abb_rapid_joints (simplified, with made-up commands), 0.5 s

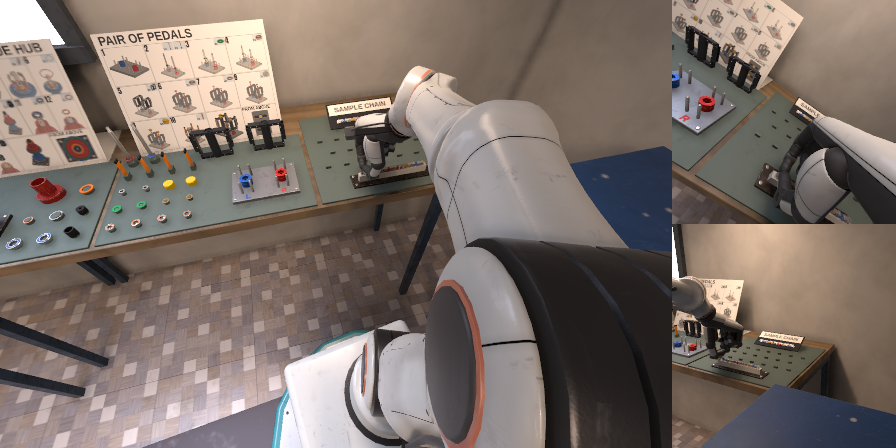R joints 27 -17 126 13 42 -45, 504 -153 35, 4 5 -100, 99 -13 4, 0, tips 23 56 154, 27 73 156, 9 62 97, -14 59 86, -30 57 78. Torso joints 250. Base. Camera 11 110 509, 59 -21 -78, -36 -93 -1
MoveAbsJ [27.2,-17.1,125.9,12.9,42.4,-44.8], v10, fine, tool0;
g_MoveTo 0.0;
Set_thumb [23.1,56.5,154.3];
Set_index [26.9,72.9,156.3];
Set_middle [9.4,61.9,97.1];
Set_ring [-14.2,58.7,86.2];
Set_little [-30.2,56.6,78.2];
Set_torso [250.2];
Set_base [0.0,0.0,0.0];

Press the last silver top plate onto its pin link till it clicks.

MoveAbsJ [27.2,-17.3,124.5,11.5,44.2,-44.2], v20, fine, tool0;
g_MoveTo 0.1;
Set_thumb [24.6,57.7,152.5];
Set_index [26.6,74.5,154.4];
Set_middle [8.9,62.2,100.4];
Set_ring [-14.1,57.9,89.5];
Set_little [-30.0,56.2,80.7];
Set_base [-0.1,0.0,0.0];
